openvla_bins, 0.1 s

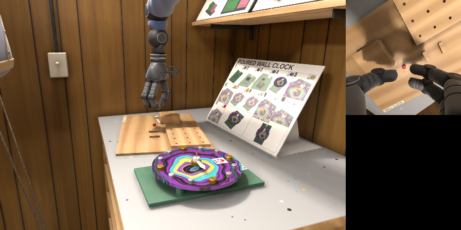R -60 -29 1053, -3 97 24, -45 20 -87, 22, tips 0 -23 158, 15 22 161, -15 21 160. Camera 337, 0 -96 -27

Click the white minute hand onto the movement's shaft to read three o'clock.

124 129 149 128 147 133 36 128 128 128 128 128 128 128 128 128
